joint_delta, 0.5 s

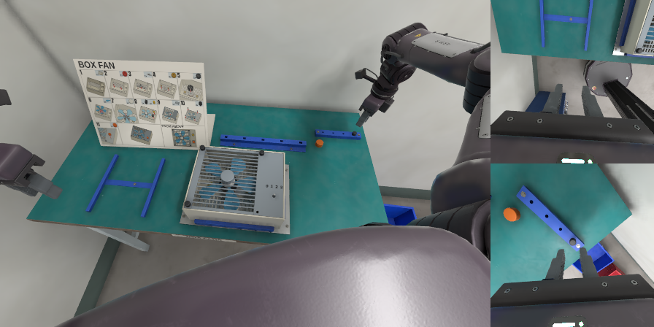R joints 96 58 -127 47 -68 24 -124, 494 -599 92, -1 0 -100, 44 -90 0, 25. L joints 148 58 -134 122 -83 27 -60, 398 282 297, 0 0 -100, -42 -91 -1, 33. Torso joints 755. Base. Camera 122 -23 652, 50 -17 -85, -32 -95 0

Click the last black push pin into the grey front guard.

R427483527460543507503500 B500500500
